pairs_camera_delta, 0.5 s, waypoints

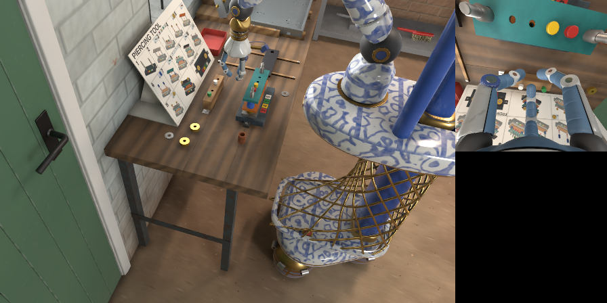R 29 -277 1378, -5 67 74, -60 58 -56, 24, tips 0 -20 147, 17 10 147, -17 10 146. Base. Camera 1745, 5 -66 -75

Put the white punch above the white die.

position x=-72 y=-8 z=+47 rotation rx=-0.1 ry=+6.1 rz=+7.2 grip=+1 thumb thumb_x=+0 thumb_y=+0 thumb_z=+0 index index_x=+0 index_y=+0 index_z=+0 middle middle_x=+0 middle_y=+0 middle_z=+0
